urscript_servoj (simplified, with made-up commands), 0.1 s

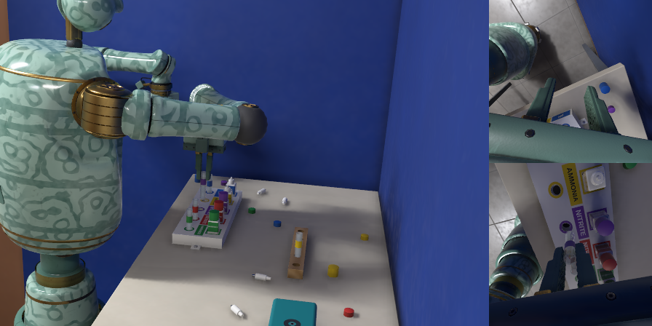R joints 88 17 -91 104 117 -107 70, 397 -16 133, -1 0 -100, 78 -62 -1, 15. L joints 87 66 -82 120 124 -113 13, 401 302 175, 0 1 -100, 98 21 0, 40. Torso joints 373. Base. Camera -371 -1536 731, 48 82 -31, 87 -49 5
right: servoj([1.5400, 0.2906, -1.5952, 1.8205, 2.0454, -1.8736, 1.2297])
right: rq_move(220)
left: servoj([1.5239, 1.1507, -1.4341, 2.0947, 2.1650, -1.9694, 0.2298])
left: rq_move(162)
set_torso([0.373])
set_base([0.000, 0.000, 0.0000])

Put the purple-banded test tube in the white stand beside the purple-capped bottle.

right: servoj([1.4878, 0.2704, -1.6095, 1.8026, 1.9729, -1.8413, 1.2198])
right: rq_move(255)
left: servoj([1.5236, 1.1514, -1.4336, 2.0952, 2.1649, -1.9685, 0.2290])
set_base([0.000, 0.000, -0.0002])
